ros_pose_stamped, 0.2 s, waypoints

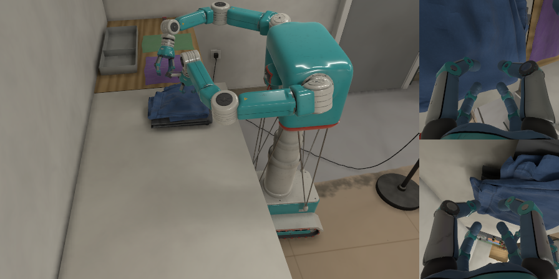R 608 -173 148, 21 54 -82, -84 53 14, 38, tips 0 -26 123, 26 0 123, 0 26 123, -26 0 123. L 494 -87 125, 8 -43 -90, 73 -59 35, 38, tips 0 26 123, 26 0 123, 0 -26 123, -25 0 123. Base. Camera 477 1123 946, -5 -72 -69, -100 7 0
right_pose: {position: {x: 0.6080, y: -0.1735, z: 0.1483}, orientation: {x: -0.443, y: 0.844, z: 0.201, w: 0.228}}
right_gripper: {position: 0.0380}
right_thumb: {thumb_x: 0.0000, thumb_y: -0.0255, thumb_z: 0.1232}
right_index: {index_x: 0.0261, index_y: 0.0000, index_z: 0.1231}
right_middle: {middle_x: 0.0000, middle_y: 0.0259, middle_z: 0.1230}
right_ring: {ring_x: -0.0260, ring_y: 0.0000, ring_z: 0.1232}
left_pose: {position: {x: 0.4940, y: -0.0873, z: 0.1255}, orientation: {x: 0.891, y: 0.394, z: -0.052, w: 0.220}}
left_gripper: {position: 0.0381}
left_thumb: {thumb_x: 0.0000, thumb_y: 0.0258, thumb_z: 0.1231}
left_index: {index_x: 0.0258, index_y: 0.0000, index_z: 0.1235}
left_middle: {middle_x: 0.0000, middle_y: -0.0257, middle_z: 0.1233}
left_ring: {ring_x: -0.0254, ring_y: 0.0000, ring_z: 0.1228}
base: {forward: 0.0000, left: 0.0000, turn_left: 0.000}

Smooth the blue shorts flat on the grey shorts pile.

right_pose: {position: {x: 0.6101, y: -0.1642, z: 0.1484}, orientation: {x: -0.452, y: 0.847, z: 0.158, w: 0.232}}
right_gripper: {position: 0.0384}
right_thumb: {thumb_x: 0.0000, thumb_y: -0.0262, thumb_z: 0.1231}
right_index: {index_x: 0.0265, index_y: 0.0000, index_z: 0.1232}
right_middle: {middle_x: 0.0000, middle_y: 0.0264, middle_z: 0.1234}
right_ring: {ring_x: -0.0263, ring_y: 0.0000, ring_z: 0.1234}
left_pose: {position: {x: 0.5104, y: -0.0737, z: 0.1318}, orientation: {x: 0.902, y: 0.379, z: -0.009, w: 0.204}}
left_gripper: {position: 0.0388}
left_thumb: {thumb_x: 0.0000, thumb_y: 0.0263, thumb_z: 0.1232}
left_index: {index_x: 0.0257, index_y: 0.0000, index_z: 0.1235}
left_middle: {middle_x: 0.0000, middle_y: -0.0261, middle_z: 0.1234}
left_ring: {ring_x: -0.0258, ring_y: 0.0000, ring_z: 0.1229}
